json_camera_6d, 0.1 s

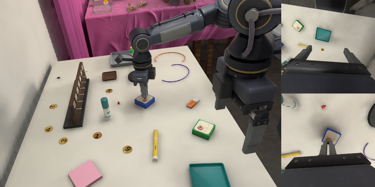R 16 0 907, 8 80 60, 21 -60 77, 7. L 179 57 451, 8 80 59, 14 58 -80, 110. Base. Camera 598, -8 -80 -59
{"right": {"position": [0.016, 0.000, 0.907], "rotation": [-0.974, -0.064, 0.216, 0.211, -0.600, 0.771], "gripper": 0.007}, "left": {"position": [0.179, 0.057, 0.451], "rotation": [0.986, -0.152, 0.066, 0.143, 0.580, -0.802], "gripper": 0.110}, "base": [0.000, 0.000, 0.000]}

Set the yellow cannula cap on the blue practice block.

{"right": {"position": [0.016, 0.002, 0.910], "rotation": [-0.974, -0.064, 0.217, 0.211, -0.600, 0.772], "gripper": 0.005}, "left": {"position": [0.179, 0.057, 0.451], "rotation": [0.986, -0.151, 0.067, 0.143, 0.580, -0.802], "gripper": 0.110}, "base": [0.000, 0.000, 0.000]}
